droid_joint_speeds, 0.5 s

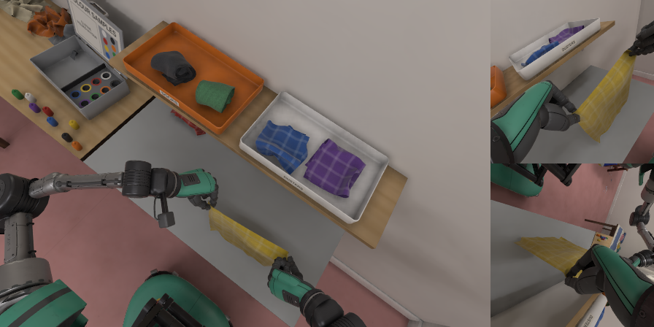R joints 93 68 -66 125 108 -65 -95, 457 -123 299, 73 23 -64, -57 73 -38, 0, tips 15 40 125, 17 51 125, 6 45 63, -10 43 56, -22 42 51. L joints 72 65 -44 127 83 -69 39, 456 118 296, -4 -32 -95, -91 41 -10, 0, tips 15 -39 125, 17 -52 126, 6 -45 63, -10 -43 56, -22 -42 51. Torso joints 221. Base. Camera 322 3 978, 38 15 -91, 58 -81 11

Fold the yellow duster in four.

[0.00, 0.00, 0.00, 0.00, 0.00, 0.00, 0.00, 1.00, 0.000, 0.000, 0.000, 0.000, 0.000, 0.000, 0.000, 0.000, 0.000, 0.000, 0.000, 0.000, 0.000, 0.000, 0.000, 0.00, 0.00, 0.00, 0.00, 0.00, 0.00, 0.00, 1.00, 0.000, 0.000, 0.000, 0.000, 0.000, 0.000, 0.000, 0.000, 0.000, 0.000, 0.000, 0.000, 0.000, 0.000, 0.000, 0.000, 0.000, 0.000, 0.000]
